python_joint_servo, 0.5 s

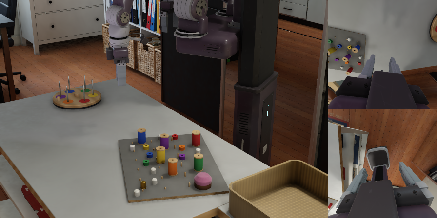R joints -14 8 24 125 0 24 14, 327 -123 217, 0 0 -100, 0 -100 0, 94. L joints 74 26 13 114 1 27 -35, 157 523 194, 1 -1 -100, 65 -76 1, 42. Torso joints 797. Base. Camera -808 1870 789, 47 -79 -39, -86 -50 -1
right.servo_j([-0.238, 0.137, 0.412, 2.178, 0.001, 0.416, 0.237])
right.gripper.move(0.094)
left.servo_j([1.293, 0.452, 0.227, 1.997, 0.019, 0.472, -0.602])
left.gripper.move(0.042)
torso.move(0.797)
base.move(0.000, 0.000, 0.000)

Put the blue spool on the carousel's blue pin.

right.servo_j([-0.238, 0.137, 0.412, 2.179, -0.001, 0.415, 0.239])
left.servo_j([1.535, 0.610, 0.244, 1.852, -0.002, 0.437, -0.467])
